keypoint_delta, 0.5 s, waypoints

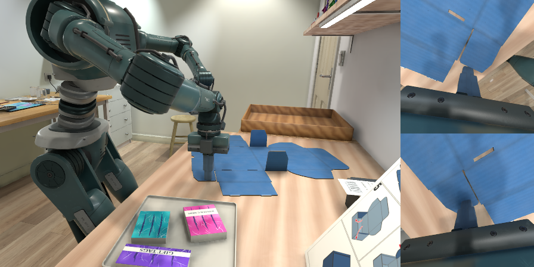R 30 330 712, 1 100 -6, 98 -2 -22, 0. L 15 299 1077, 0 100 1, -96 0 -29, 0. Base. Camera 345, 1 28 96, 100 -2 0

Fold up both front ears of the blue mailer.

R499511502498500501498500501 L502479463503488432503491432 B500500500
